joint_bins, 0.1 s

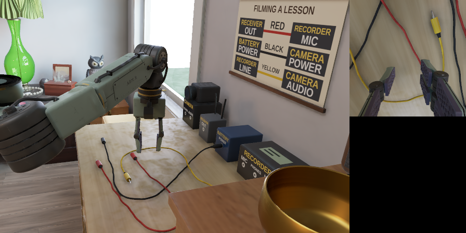R joints 88 102 -69 118 112 -100 -27, 585 -171 872, 3 4 -100, -88 48 -1, 42. Torso joints 522. Base. Camera 245 -853 1241, 49 80 -35, 86 -51 5

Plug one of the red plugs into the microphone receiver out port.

127 129 127 135 130 132 121 89 128 128 128 128
